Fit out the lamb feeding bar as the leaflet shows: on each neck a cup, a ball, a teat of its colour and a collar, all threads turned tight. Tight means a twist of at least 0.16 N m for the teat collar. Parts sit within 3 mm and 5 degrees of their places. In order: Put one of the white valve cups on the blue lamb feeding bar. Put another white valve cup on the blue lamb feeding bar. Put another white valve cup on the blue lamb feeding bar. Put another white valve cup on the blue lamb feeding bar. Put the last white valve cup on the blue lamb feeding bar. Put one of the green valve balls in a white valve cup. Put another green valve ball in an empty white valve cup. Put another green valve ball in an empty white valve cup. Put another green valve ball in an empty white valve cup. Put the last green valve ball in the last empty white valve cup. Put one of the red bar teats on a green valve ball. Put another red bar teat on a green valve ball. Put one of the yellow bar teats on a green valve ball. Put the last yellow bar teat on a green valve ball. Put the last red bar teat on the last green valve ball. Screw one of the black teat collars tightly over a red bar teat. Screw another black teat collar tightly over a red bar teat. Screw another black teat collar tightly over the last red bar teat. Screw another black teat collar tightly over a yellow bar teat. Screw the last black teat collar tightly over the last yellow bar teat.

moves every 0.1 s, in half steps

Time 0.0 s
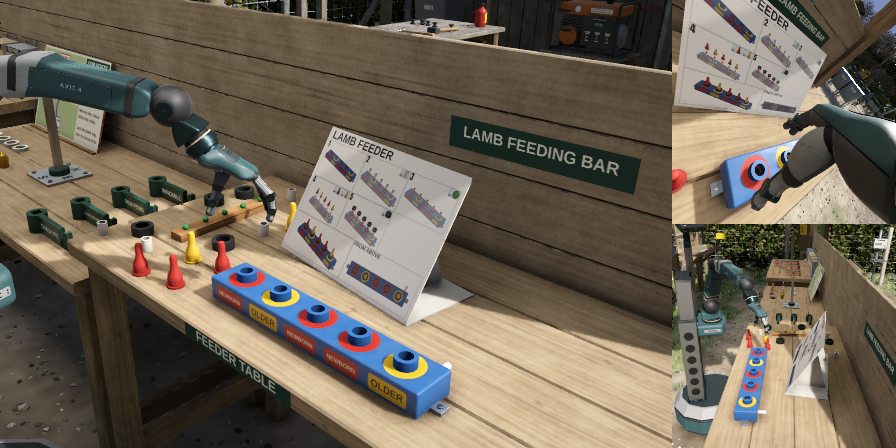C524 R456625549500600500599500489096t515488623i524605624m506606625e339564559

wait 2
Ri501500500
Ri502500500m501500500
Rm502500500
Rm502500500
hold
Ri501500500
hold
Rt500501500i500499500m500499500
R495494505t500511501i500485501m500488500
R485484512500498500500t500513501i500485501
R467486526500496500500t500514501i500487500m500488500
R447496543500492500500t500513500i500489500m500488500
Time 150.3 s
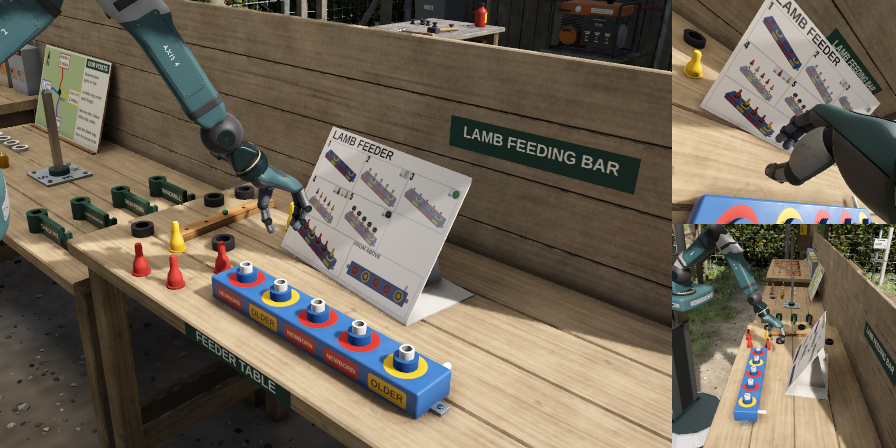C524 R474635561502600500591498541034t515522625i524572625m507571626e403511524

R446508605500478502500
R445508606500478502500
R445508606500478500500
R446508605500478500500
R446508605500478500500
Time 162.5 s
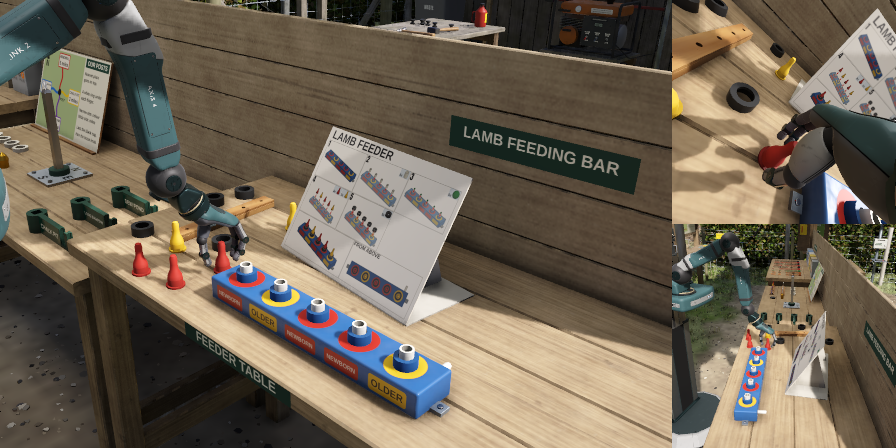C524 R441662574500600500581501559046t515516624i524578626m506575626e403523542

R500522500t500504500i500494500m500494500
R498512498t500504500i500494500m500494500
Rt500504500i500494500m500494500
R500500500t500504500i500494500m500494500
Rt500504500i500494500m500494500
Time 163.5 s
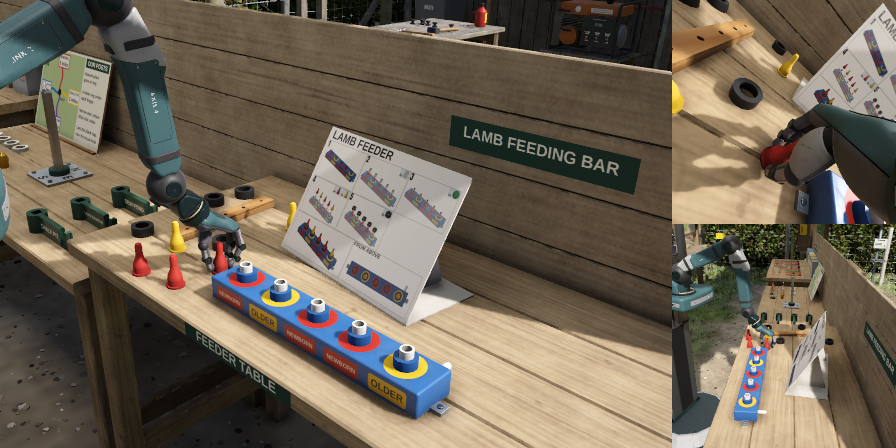C524 R441665574500600500581500559027t515521625i524562626m506564625e404526543

Rt501512498i499498499m500495499
Rt502516497i499496498m500494498
Rt501514497m500494498
Ri499493498m500492497
Rt501513497
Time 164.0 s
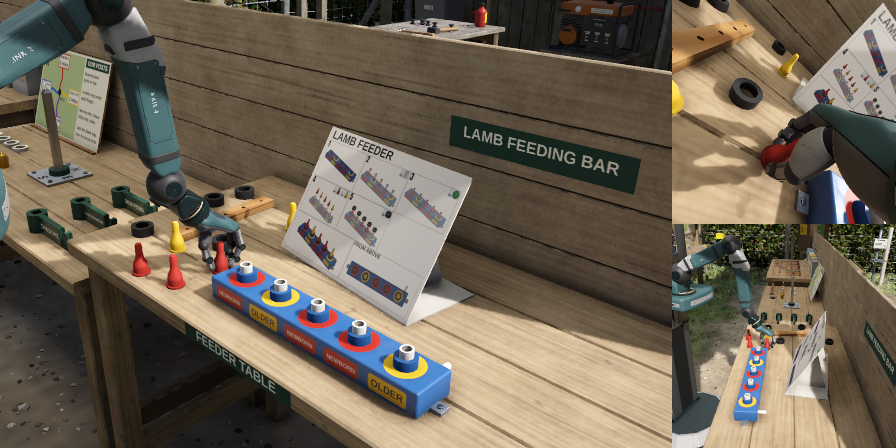C524 R441665574500600500581500559024t515524624i524563626m506563625e404526543

R500496500
R500480500t501514497
R502462498
R506438487500504500500t501515497
R515422472500508500500
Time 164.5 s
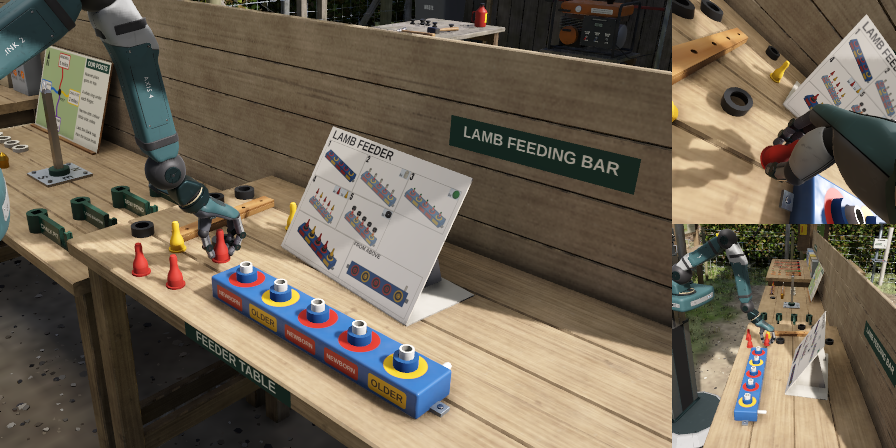C524 R442655572500600500582500557024t515524625i524562626m506563625e401519540

R526424450500512500500
R536436433500518500500
R543450422500520500500
R546462418500522500500
R545476420500520500500
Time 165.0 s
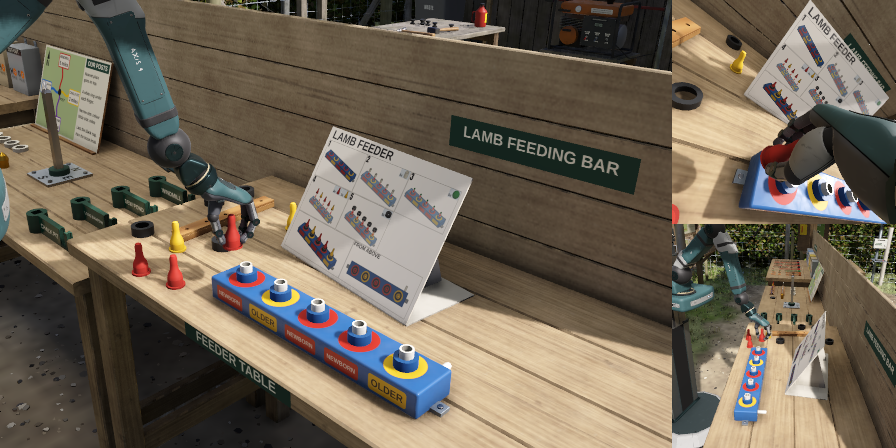C524 R452640554500600500591500542024t515524625i524562626m506563625e397507526

R539486427498518500500
R531498442498514500500
R523510457500510500500
R513518474500506500500
R507518489
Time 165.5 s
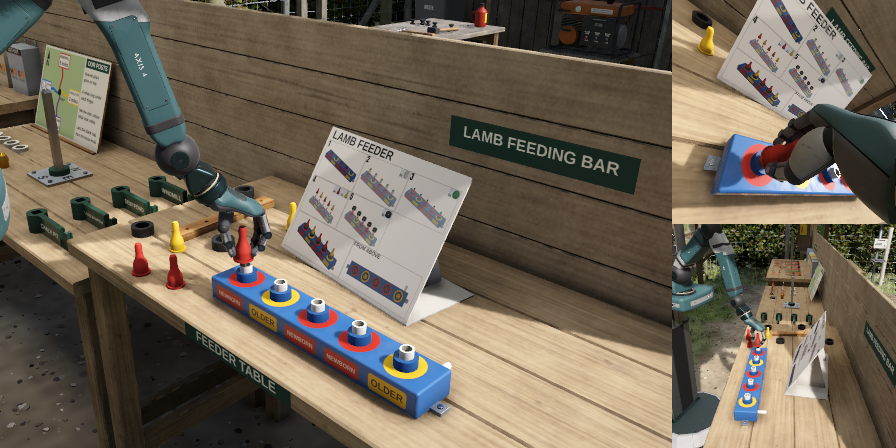C524 R458642543500600500594500533024t515524625i524562626m506563625e401507519

R501512496
hold
R500500500500500500500
hold
R500500500
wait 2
R502500500
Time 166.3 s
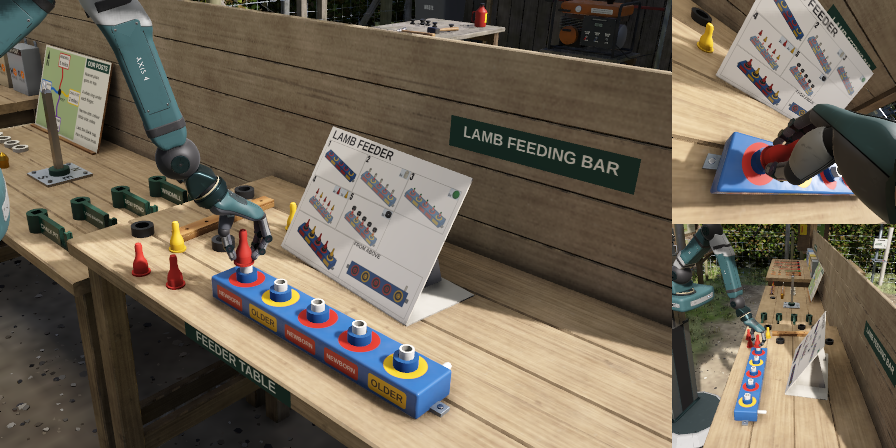C524 R458643543500600500594500533024t515524625i524562626m506563625e402508519

R506500501
R506502501
R504500501
R502502500
R500506500
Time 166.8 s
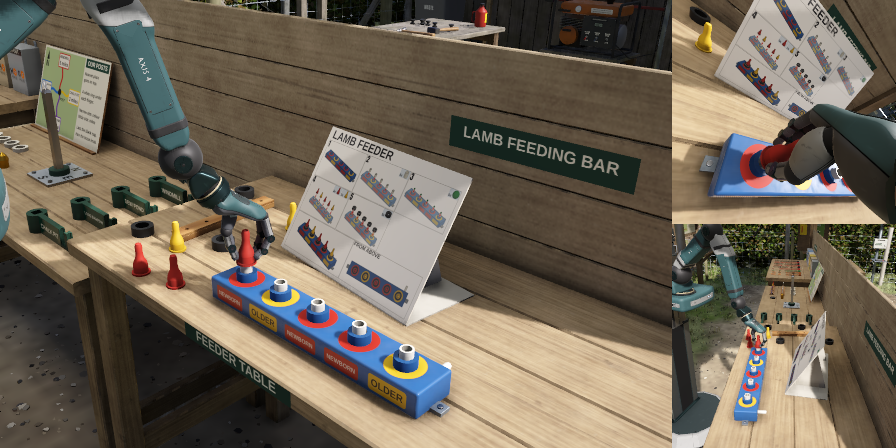C524 R459643543500600500594500533024t515524625i524562626m506563625e402509519

R500510500
R500510500
R500510500
R500510500
R500510500
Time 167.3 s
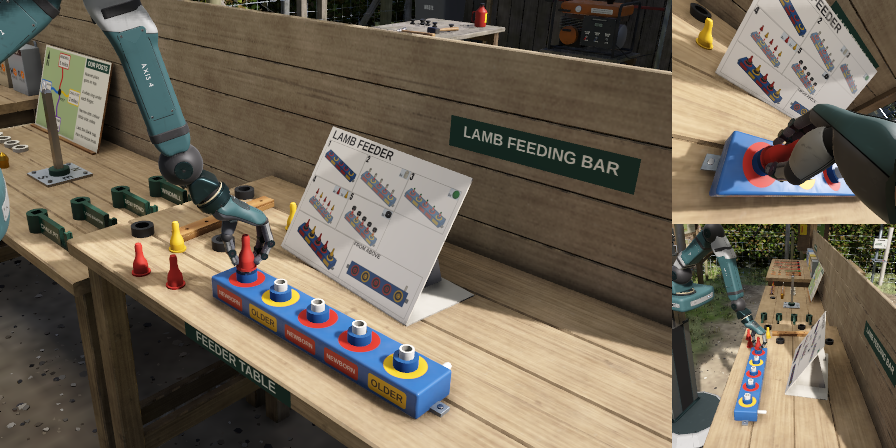C524 R459646543500600500594500533024t515524625i524562626m506563625e404511520

R500510500
R500508500
hold
hold
hold
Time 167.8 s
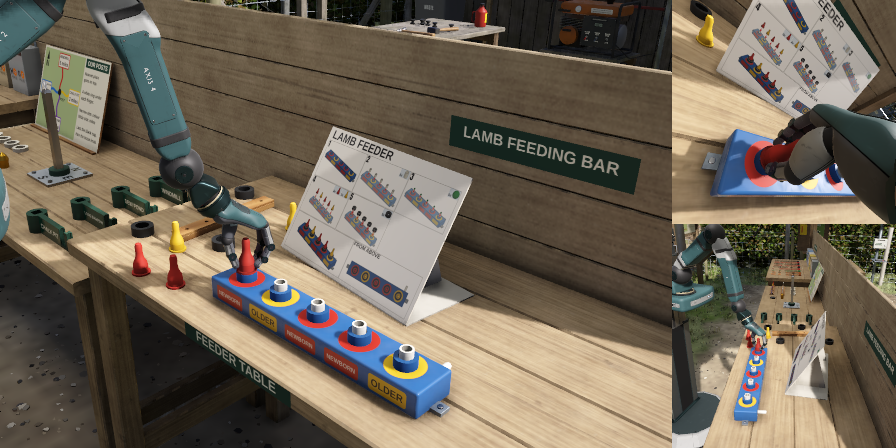C524 R459648543500600500594500533024t515524625i524562626m506563625e405512520

Rt500507499i499497499m500496499
Rt500499500i500499500m500499500
Rt500498500i500502500m500502500
Rt500496500i500504500m500504500
Rt500494500i500512500m500511500
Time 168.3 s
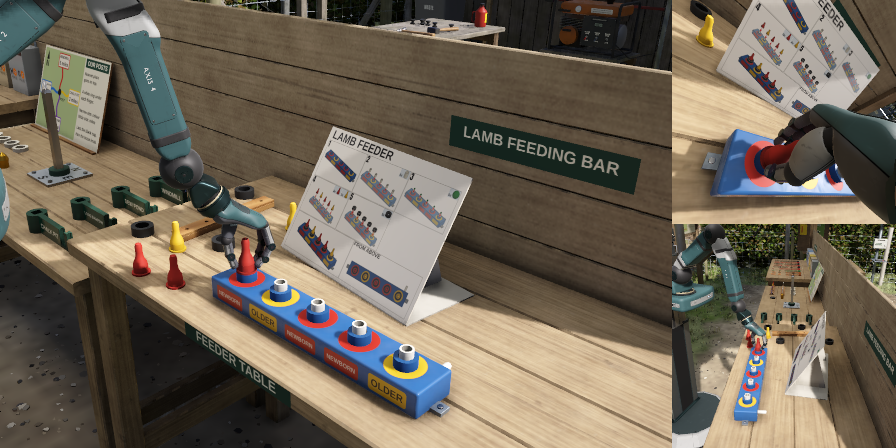C524 R459648543500600500594500533031t515520625i524566626m506566626e405512520

Rt500495500i500510500
Rt500501500i500506500m500506500
hold
hold
hold
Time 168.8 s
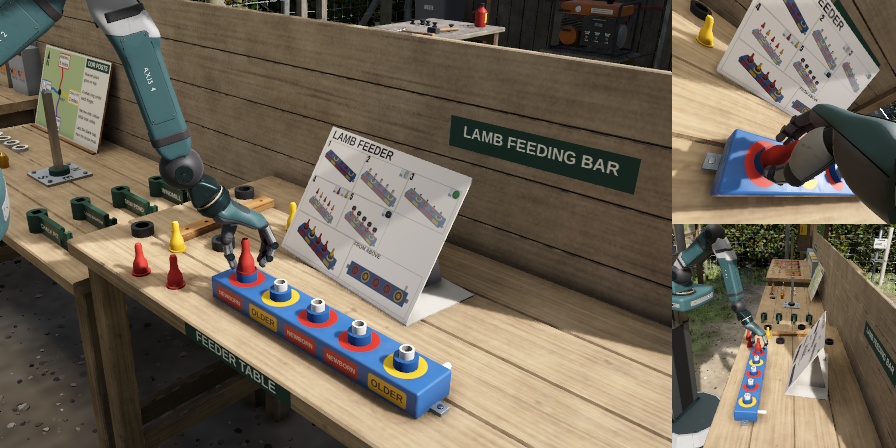C524 R459648543500600500594500533039t515519625i524574626m506574626e405512520

R498482500t500496500i500504500m500504500
R495466505t500487500i500513500m500513500
R480460517500494500500
R461466531500490500500m500508499
R439480548500484500500
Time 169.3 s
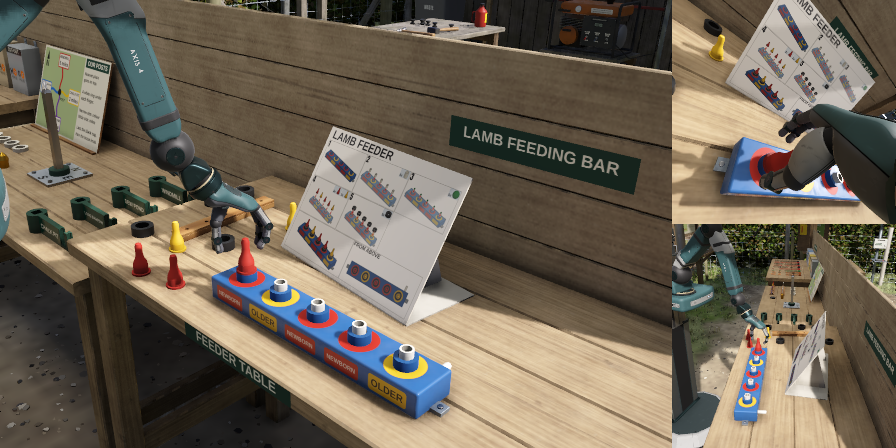C524 R453640548500600500593500538064t515507625i524586626m506586625e399506521

R421494558500480500500
R408500552500478500500
R400502541500480500500
R402504526500482502500
R409508513500484502500
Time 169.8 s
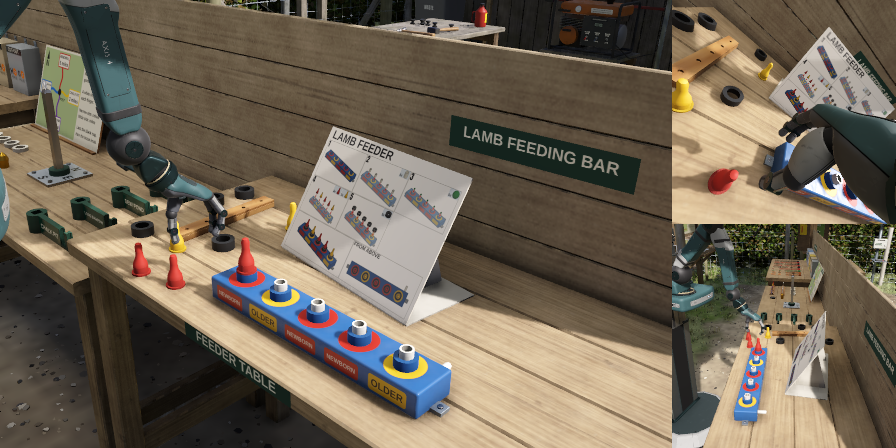C524 R429640557500600500584500554065t515507625i524587626m506587625e390502527

R424516507500488502500
R444522505500492502500
R466524504500494500500
R484522504
R494514501
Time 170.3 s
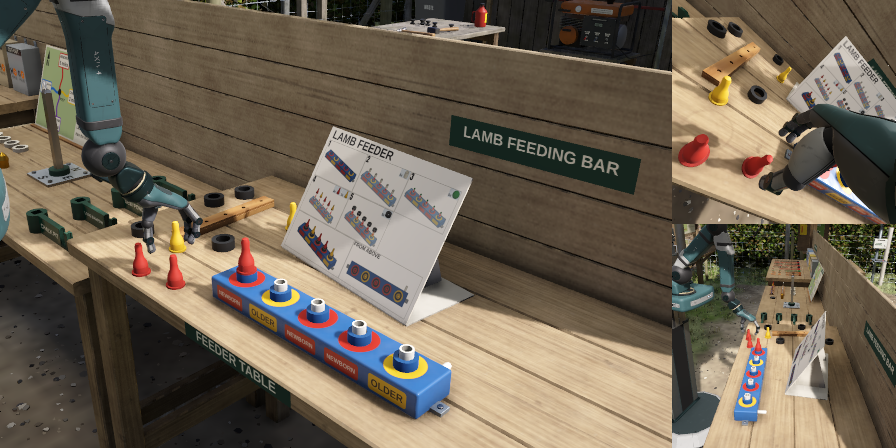C524 R419645558500600500581500559065t515507625i524587626m506587625e390504533

hold
R500500500
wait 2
R500516500t500503499i500497499m500495500
R502534500500502500500
R502554500t500504500i500496500m500495500
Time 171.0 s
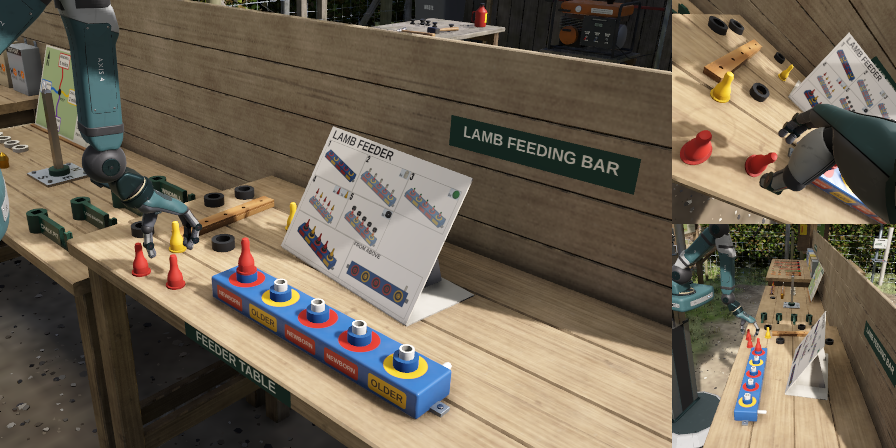C524 R419649558500600500581500559059t515509624i524584625m506583625e394508535

R502564500t500505500i500494500m500495500
R500562498t500505500m500495500
R500550498t500504500i500495500m500495500
R500534500t500504500i500495500m500495500
R500522500t500504500i500495500m500495500
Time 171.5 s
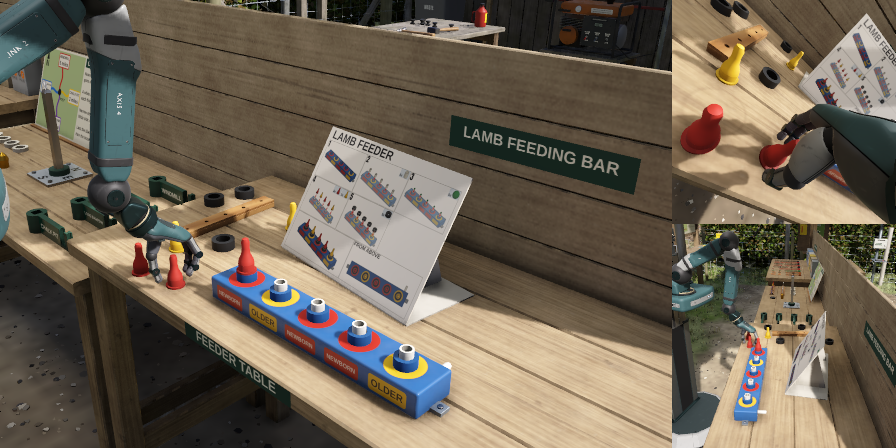C524 R419663558500600500581500558046t516515624i524577625m506576625e403522541

R500512500500500500500t500504500i500495500m500495500
Rt499504500i500495500m500495500
Rt499504500i500496500m500495500
Rt500504500i500496500m500495500
Rt500504500i500496500m500495500
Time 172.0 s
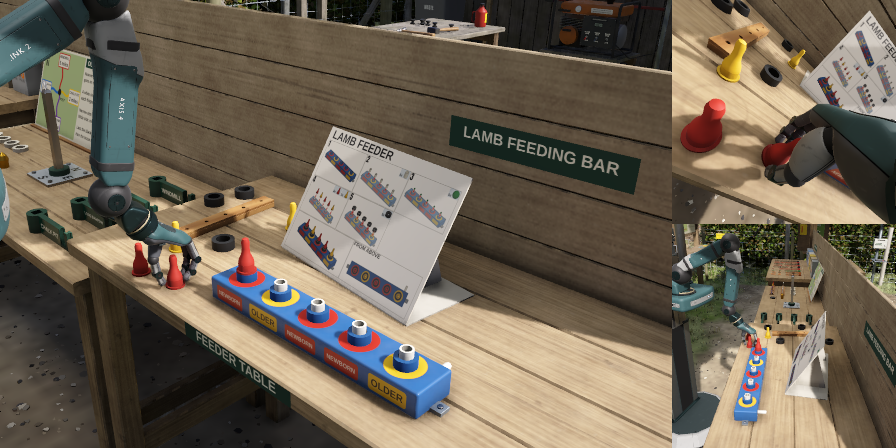C524 R419665558500600500581500558033t515521624i524569625m506568625e403524542

Rt500504500i500496500m500495500
Rt500504500i500495500m500495500
Rt500499500i500495500m500501500
Rt500499500i500495500m500501500
Rt500505499i499500500m500497499
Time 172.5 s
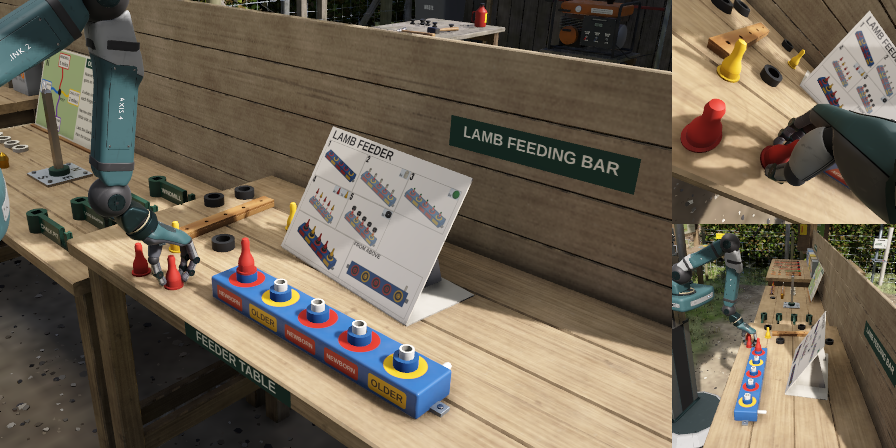C524 R419664558500600500581500558028t515521625i524563626m506566625e403524542

Rt501512498i499499499m500494498
Rt501511498m500495499
Ri500496499
Rt500510498m500495498
R500496500i499495499m500494498
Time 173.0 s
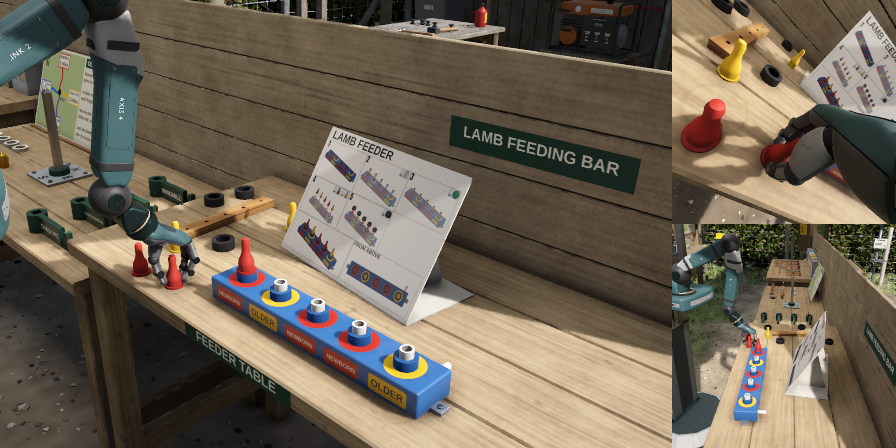C524 R419664558500600500581500558025t515524624i524564625m506564626e403524542

R502480498
R505460493500502500500
R519446473500510500500t500511498
R534444449500518500500
R550450429500526500500
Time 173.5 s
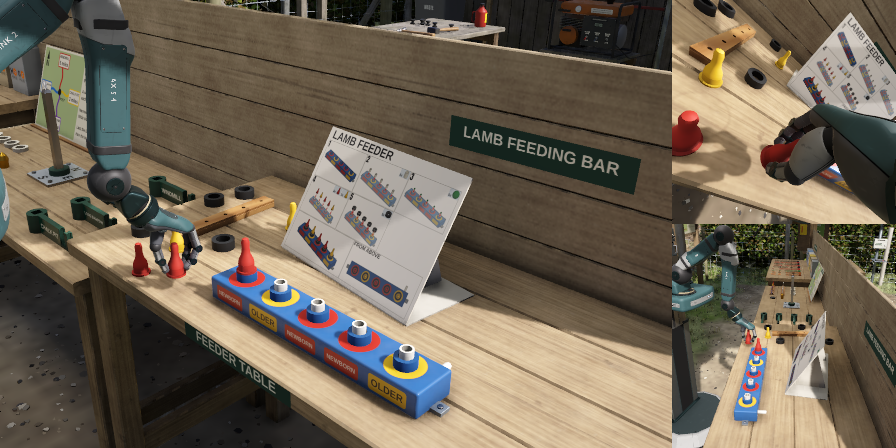C524 R423654552500600500585500553025t515524624i524564625m507564626e400513534

R558460416500530500500
R565468409500532500500t501513497i499494498m499493497
R569474409500532500500
R574476412498530500500
R581476418498526500500
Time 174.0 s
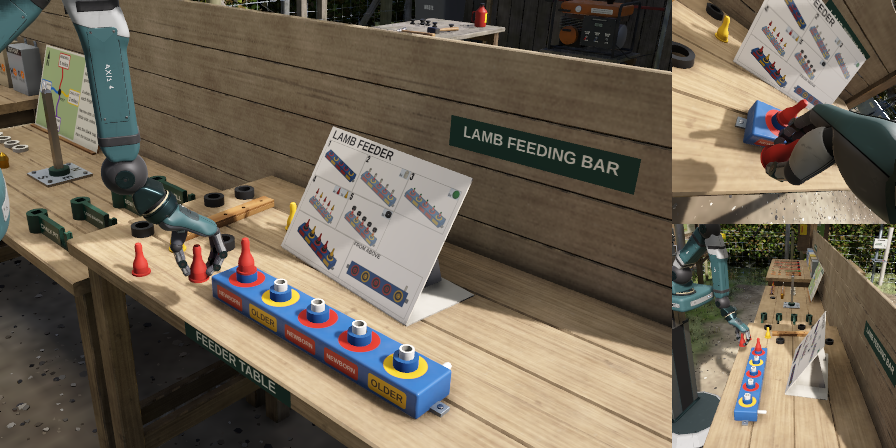C524 R440646531499600501596500527024t515524624i524564625m506564625e400506516

R589476424498524498500
R594476432500520498500
R598476444500516500500
R603476453500514500500
R606476461500510500500
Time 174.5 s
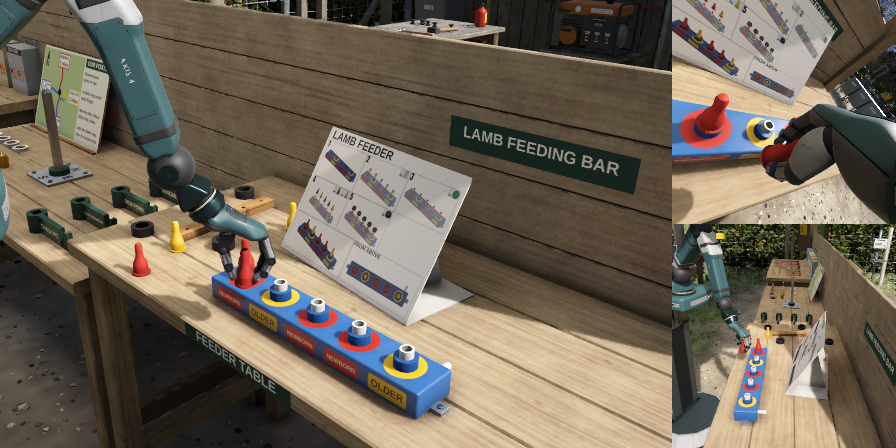C524 R465639515499600500600501509024t515524624i524564625m506564625e402506505

R607480469498508498500
R603488473500506498500
R596498476500506498500
R574514481
R551526486500502498500
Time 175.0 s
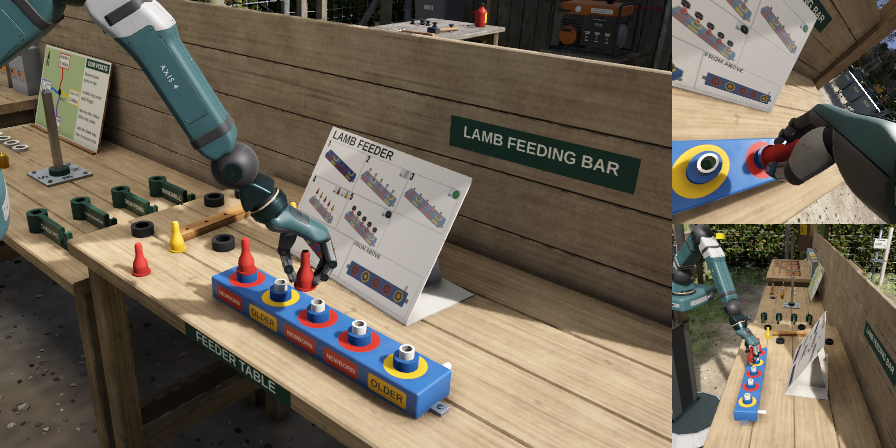C524 R490638509499600500600501504024t515524624i524564625m506564625e410514502

R527530493
R510524497t500513497
R500514500
hold
R500500500
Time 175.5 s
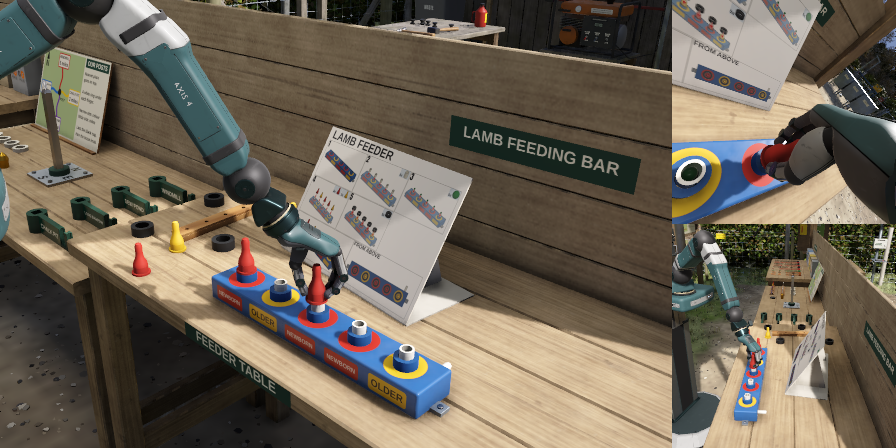C524 R494643508500600500600500503024t515524624i524564625m506564625e414519502

hold
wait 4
R504500498
hold
R502502498
R500504500
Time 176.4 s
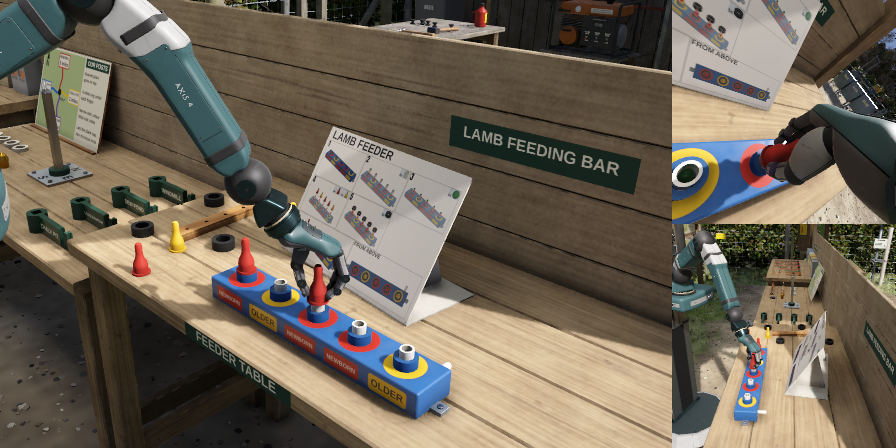C524 R495643508500600500600500503024t515524624i524564625m506564625e414519501

R500506500
R500510500
R500510500
R500510500t499513497
R500510500500500500500
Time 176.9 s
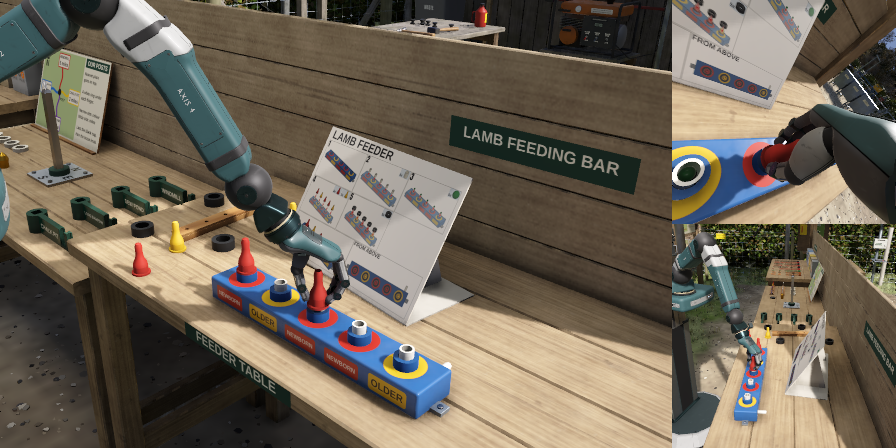C524 R495646508500600500600500503024t515524624i524564625m506564625e415521501

R500510500
R500510500
R500508500
hold
hold
Rt500510498i500496499m500495498
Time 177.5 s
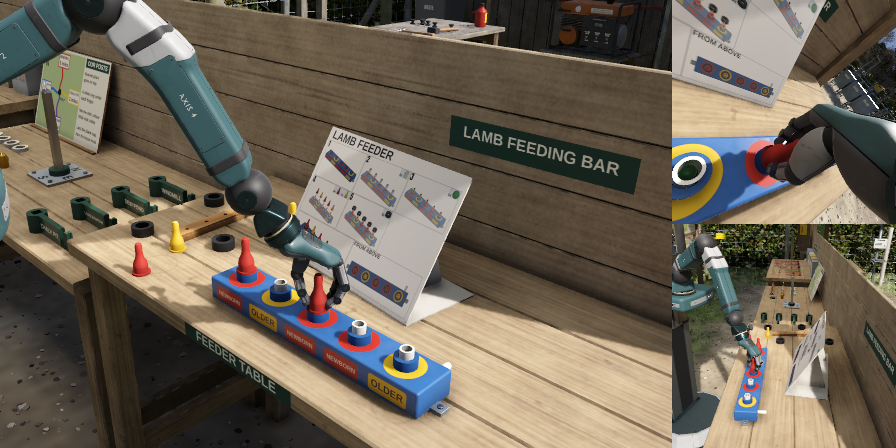C524 R495648508500600500600500503024t514524624i524564625m506564625e416522501

Rt500503500i500499500m500498500
Rt500499500i500501500m500501500
Rt500497500i500503500m500503500
Rt500495500i500505500m500505500
Rt501495500i500508500m500509500
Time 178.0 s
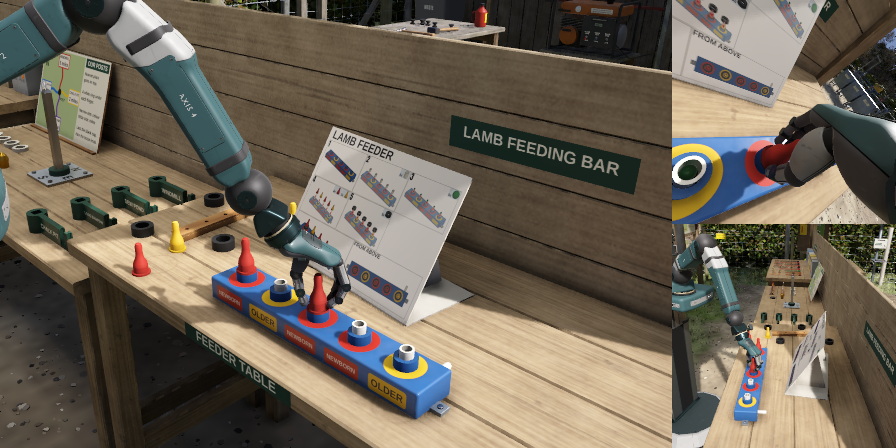C524 R495648508500600500600500503033t514520625i524568625m506568625e416522501

Rt501499500m500507500
Rm501504500
hold
hold
R500478500t500489500i500512500m500511500
R498454502t500487500i500513500m500513500
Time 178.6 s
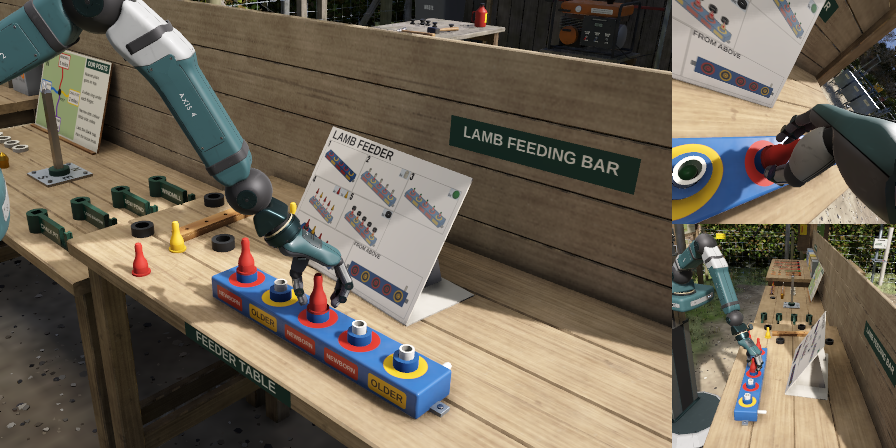C524 R495646508500600500600500503043t515518625i524576625m507576626e415521501

R487430512500498500500i500511500
R473418527500496500500
R458420548502494500500
R443436563502490502500
R435456575502488502500
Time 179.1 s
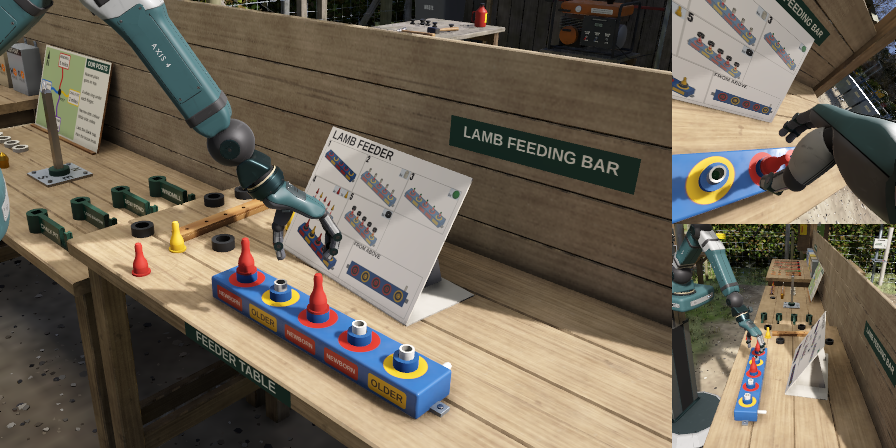C524 R486627517500600501600499508064t515507624i524587625m507587625e403506505

R429474581504488501500
R426486584506488501500
R424494586506486501500
R424500588506486501500
R426506588506486501500
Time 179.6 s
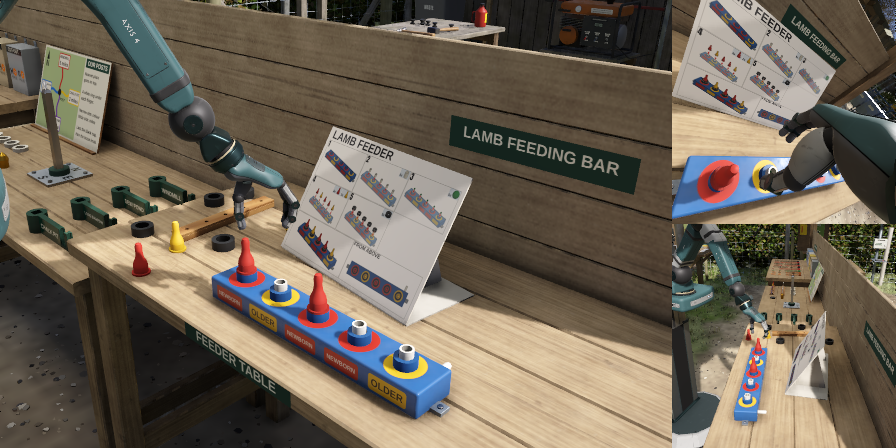C524 R468623536500600505598499519065t515507624i524587625m507587625e392498513

R424510588506486503500
R424510588506484503500
R424510586506484503500
R424512586506484503500
R424512588506482503500
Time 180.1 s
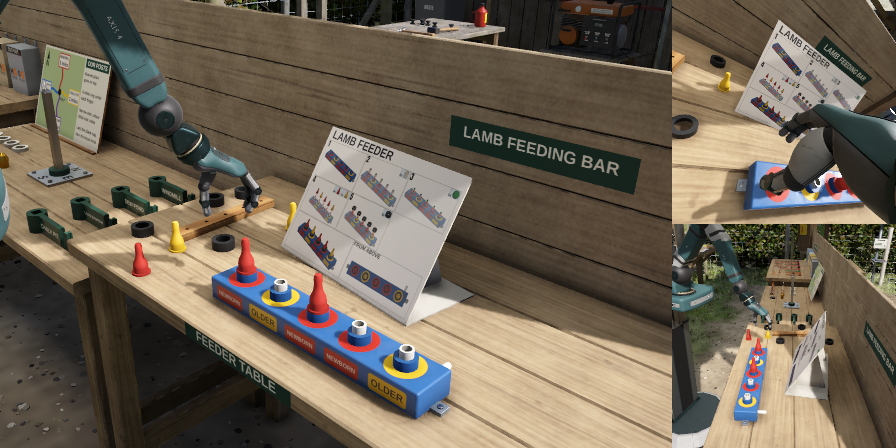C524 R449626558497599510595500532065t515507624i524587625m507587625e386497521

R422514588506482503500
R424516588506482503500
R424518586506480503500
R424524586504480503500
R426528586504480503500
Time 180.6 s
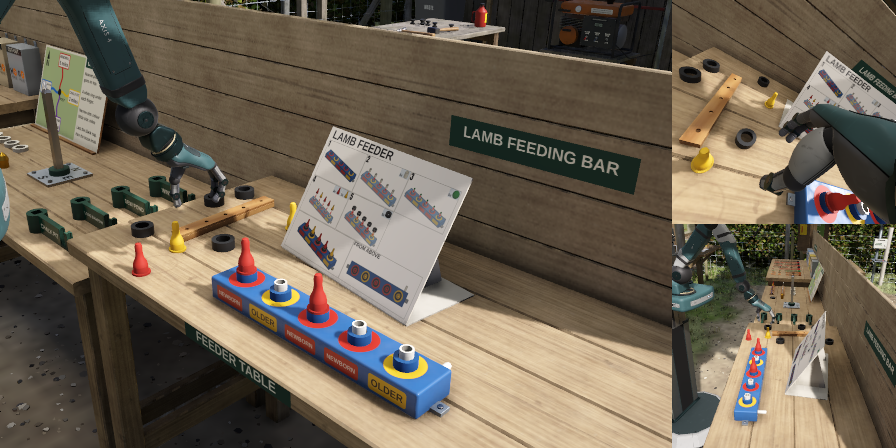C524 R427631582492599514587500550065t515507624i524587625m507587625e381499533

R431536579504480503500
R438540570504482501500
R452544554502486502500
R466544536502492502500
R480538521502496502500
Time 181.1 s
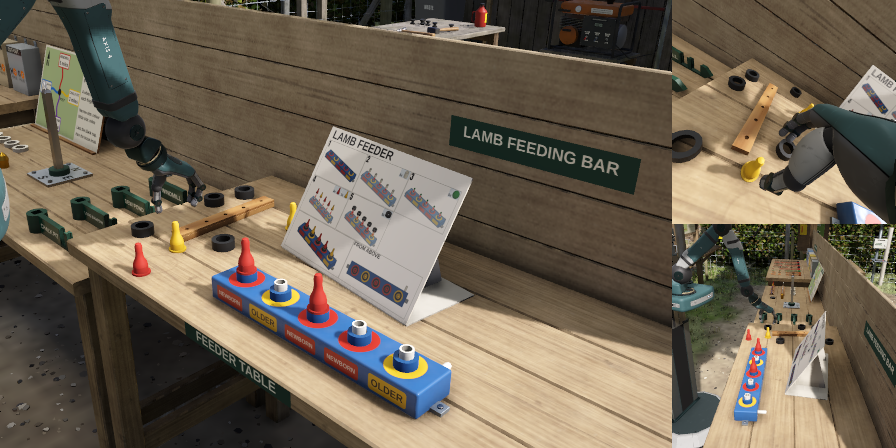C524 R413641597488598515579500561065t515507624i524587625m507587625e381507547

R491526509
R496514502
hold
hold
hold
hold
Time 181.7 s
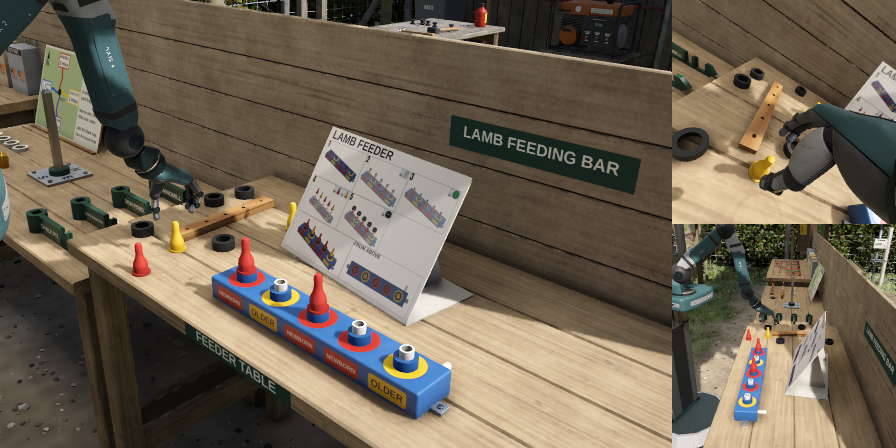C524 R412645599488598515579500562065t515507624i524587625m507587625e382510549

R500516500t500505500i500495500m500495500
R500534500500498500500
R500554502t500505500i500495500m500495500
R500564502t500504500i500495500m500495500
R500562500t500504500i500495500m500495500
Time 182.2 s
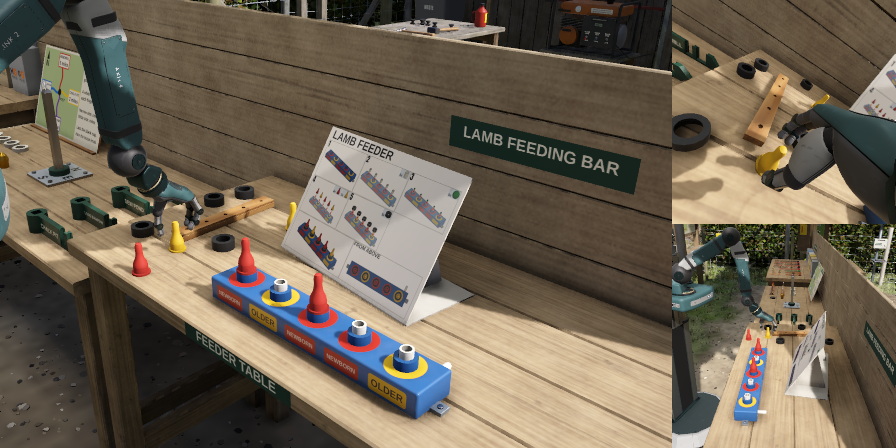C524 R412657599488598515578500562052t515513624i524580625m507580626e386518555

R500552498t500504500i500495500m500495500
R500538498t500504500i500495500m500495500
R500524500t500504500i500495500m500495500
R500510500t500504500i500495500m500495500
Rt500504500i500495500m500495500
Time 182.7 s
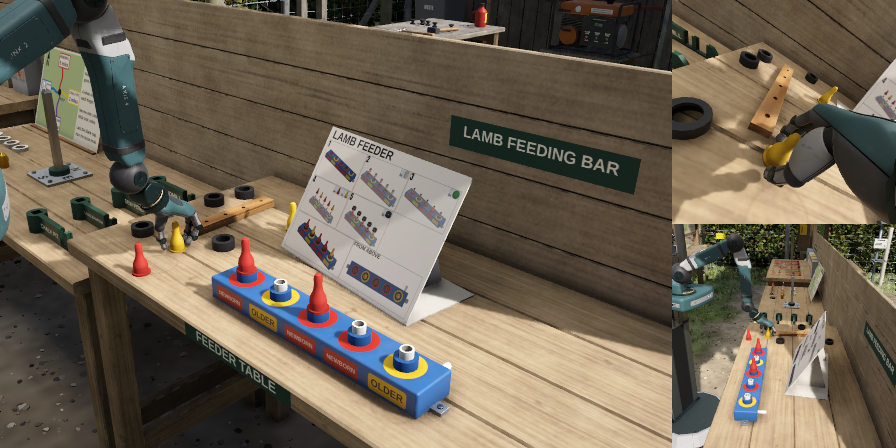C524 R411664599488598515578500562039t515518625i524573625m507573625e389526559

R500500498500500500500t500505500i500495500m500495500
Rt500505500i500495500m500495500
Rt500505500i500495500m500494500
Rt500505500i500495500m500494500
Rt500501500i500494500m500499500
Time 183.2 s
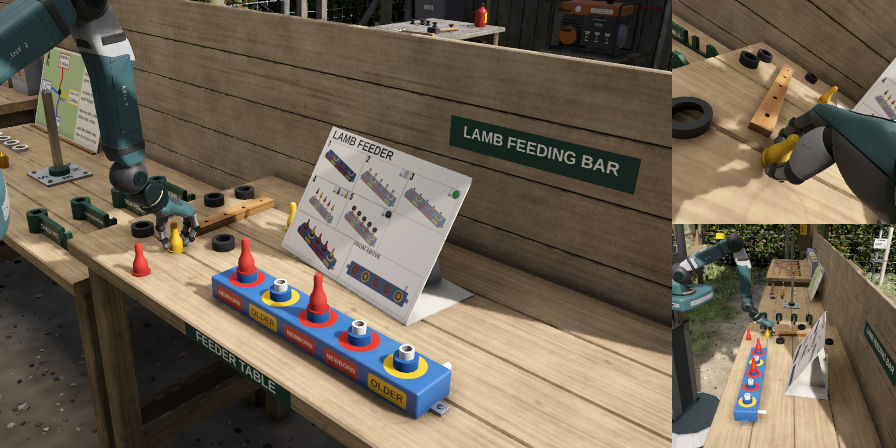C524 R411664599488598515578500562027t515523625i524565626m507565626e389526559

Rt500504499i500499499m500498499
Rt501509498i499498499m500496498
Rt501514497i499496499m499494498
Ri499495499
Ri499493498m500493497
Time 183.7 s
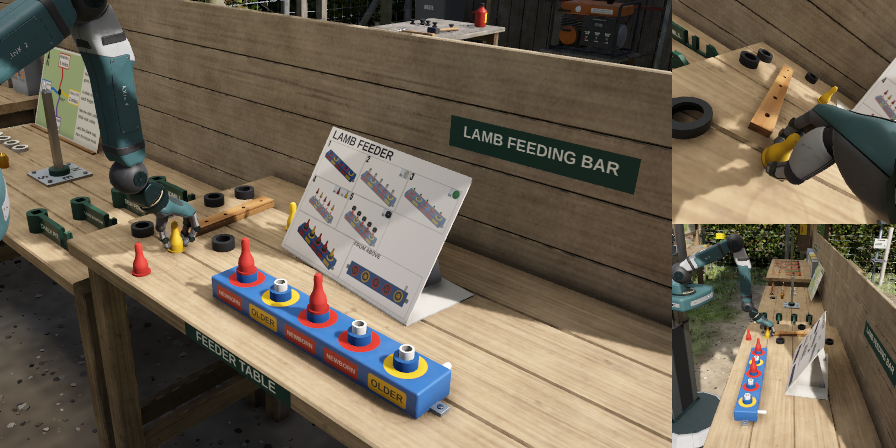C524 R411664599488598515578500562025t515525624i524565626m506565626e389526559

hold
Rt501513497
R500496500
R500480500
R502458498t501514497
